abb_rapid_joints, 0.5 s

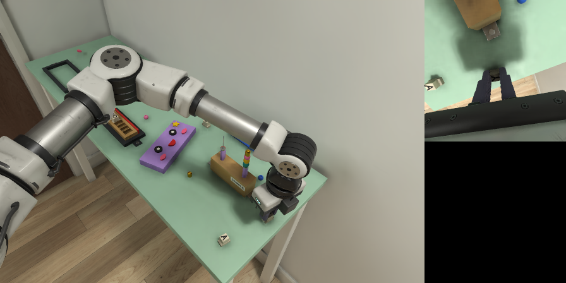R joints -6 99 103 99 85 81 -149, 637 -331 27, 5 8 -100, 84 -54 0, 17. Torso joints 602. Base. Camera 251 -358 629, 64 30 -71, 43 -90 1
MoveAbsJ [-6.0,99.2,102.8,99.0,85.2,80.6,-148.9], vmax, fine, tool0;
g_MoveTo 16.7;
Set_torso [601.6];
Set_base [0.0,0.0,0.0];

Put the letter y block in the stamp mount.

MoveAbsJ [-14.7,103.4,96.7,106.8,83.5,83.6,-133.7], vmax, fine, tool0;
g_MoveTo 0.0;
